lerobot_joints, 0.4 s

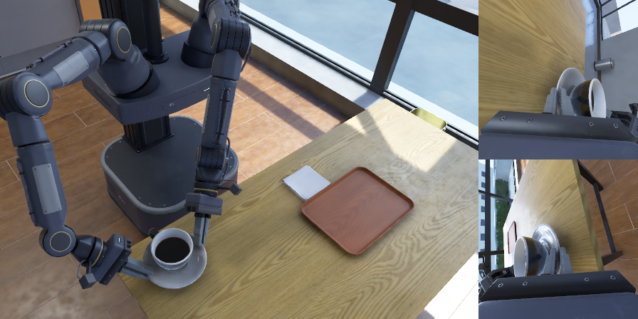R joints 55 68 16 63 31 51 -56, 551 -422 46, 50 61 -62, -10 -67 -74, 6. L joints -35 92 -3 66 -4 -17 49, 561 -268 46, 53 -59 -61, 2 -71 70, 7. Torso joints 314. Camera 1068 -629 945, -52 50 -69, 66 75 5
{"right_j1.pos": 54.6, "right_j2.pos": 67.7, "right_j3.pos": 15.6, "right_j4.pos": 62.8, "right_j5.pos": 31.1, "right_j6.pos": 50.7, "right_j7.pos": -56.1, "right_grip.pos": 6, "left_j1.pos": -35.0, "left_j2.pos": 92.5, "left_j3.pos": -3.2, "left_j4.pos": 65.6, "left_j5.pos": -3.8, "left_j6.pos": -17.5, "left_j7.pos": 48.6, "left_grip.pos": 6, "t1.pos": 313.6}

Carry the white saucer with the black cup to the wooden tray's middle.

{"right_j1.pos": 52.8, "right_j2.pos": 66.5, "right_j3.pos": 16.6, "right_j4.pos": 67.5, "right_j5.pos": 32.1, "right_j6.pos": 45.5, "right_j7.pos": -56.2, "right_grip.pos": 0, "left_j1.pos": -32.4, "left_j2.pos": 90.2, "left_j3.pos": -2.6, "left_j4.pos": 68.6, "left_j5.pos": -5.8, "left_j6.pos": -18.3, "left_j7.pos": 47.9, "left_grip.pos": 0, "t1.pos": 313.8}
